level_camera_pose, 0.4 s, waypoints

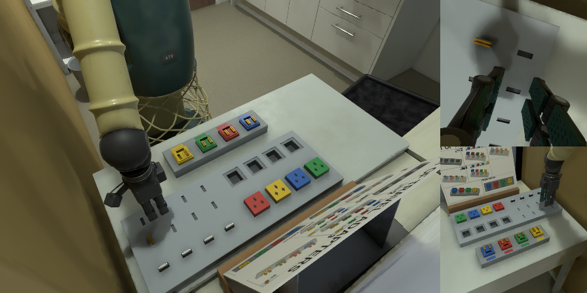R -188 617 325, 0 100 1, -52 -1 85, 34. Camera 705, -3 77 63, 100 4 0
R453654331500600501448499585034

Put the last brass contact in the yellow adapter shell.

R448656313499600500448499585034
